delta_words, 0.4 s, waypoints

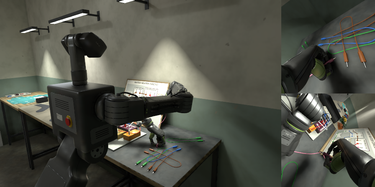R 137 403 1209, 14 97 22, -85 0 53, 1, tips 19 35 106, 20 55 108, 7 45 63, -10 43 56, -22 42 51. L 86 567 1065, 1 100 0, -94 1 34, 1, tips 18 -34 106, 19 -56 107, 6 -44 72, -10 -40 65, -21 -39 58. Base. Camera 564, -1 21 98, 100 4 0

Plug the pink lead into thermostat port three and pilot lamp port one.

R right 0 close 1t500509495i501492495m500500500r500499500l500500500 L down 3 close 1t500494498i501506497m500500496r500500496l500499496 B500500500
